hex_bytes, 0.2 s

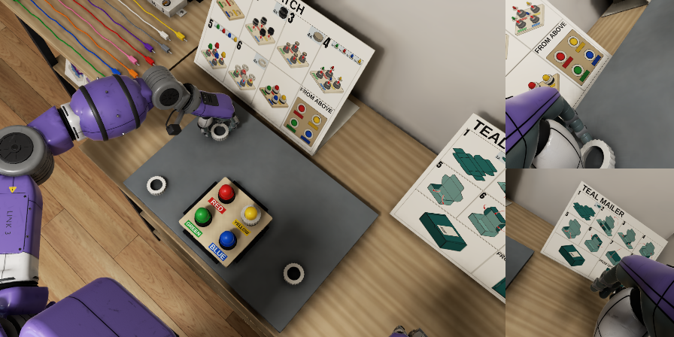R 180 719 17, 0 100 0, 77 0 63, 96, tips 15 -12 123, 21 106 124, 4 106 125, -13 107 122. L -82 946 538, 0 100 0, -96 0 -26, 26, tips 15 -17 125, 15 -73 126, 6 -43 74, -10 -40 66. Base. Camera 987, 0 91 42, 100 0 0

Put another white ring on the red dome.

8008008008008008000008008008008008008008008008008008008008008007F38008007E4E6F80C79B7EE8138587EE8008017D88008007D8800800800
